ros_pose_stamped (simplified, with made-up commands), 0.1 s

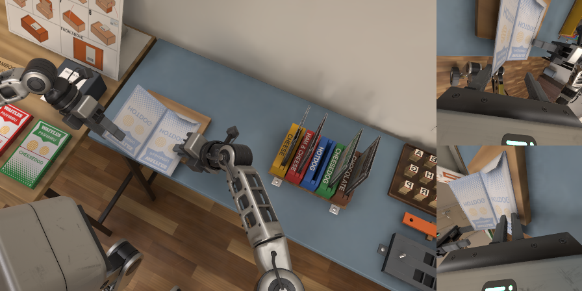R 480 93 40, -13 75 -65, 14 -64 -76, 10. L 387 230 106, 13 -60 -79, 17 -77 61, 70. Base. Camera 254 -224 906, 32 26 -91, 63 -77 0
right_pose: {position: {x: 0.4796, y: 0.0934, z: 0.0401}, orientation: {x: -0.905, y: -0.089, z: 0.032, w: 0.415}}
right_gripper: {position: 0.0099}
left_pose: {position: {x: 0.3868, y: 0.2304, z: 0.1064}, orientation: {x: 0.940, y: 0.105, z: 0.036, w: 0.322}}
left_gripper: {position: 0.0698}
base: {forward: 0.0000, left: 0.0000, turn_left: 0.000}

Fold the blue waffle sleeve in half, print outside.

right_pose: {position: {x: 0.4770, y: 0.0926, z: 0.0237}, orientation: {x: -0.910, y: -0.089, z: 0.039, w: 0.403}}
right_gripper: {position: 0.0118}
left_pose: {position: {x: 0.3952, y: 0.2020, z: 0.1329}, orientation: {x: 0.930, y: 0.104, z: 0.038, w: 0.350}}
left_gripper: {position: 0.0618}
base: {forward: -0.0001, left: 0.0000, turn_left: 0.000}
